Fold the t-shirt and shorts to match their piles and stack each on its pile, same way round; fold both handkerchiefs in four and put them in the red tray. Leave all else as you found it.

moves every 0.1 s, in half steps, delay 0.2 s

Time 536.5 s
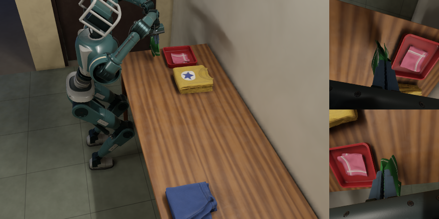C545 R507799705512599507404514474004e485727630 L500798726515599496595486526002e436750780

hold
hold
hold
hold
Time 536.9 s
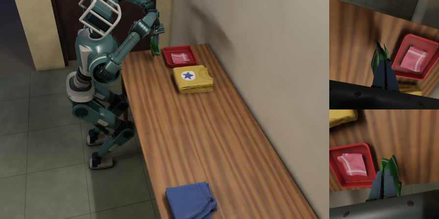C545 R507799705512599507404514474004e485727630 L500798726515599496595486526002e436750780

hold
hold
hold
hold
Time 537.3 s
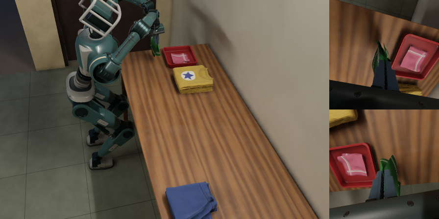C545 R507799705512599507404514474004e485727630 L500798726515599496595486526002e436750780

hold
hold
R510498503500500498500 L510498503500500498500
R524494505503498494500 L523494507503500494500
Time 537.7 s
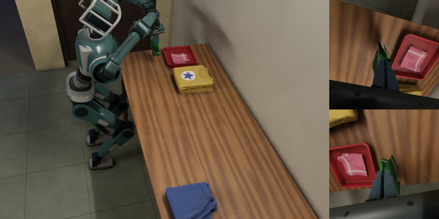C545 R507799705512599507404514474004e485727630 L500798726515599496595486526002e436750780

R541492509505498491500 L541492511503502490500
R555490512506498487500 L555490512506502487500
R565490515506496485500 L565490515506502483500
R568490518508494483500 L568492518506500481500
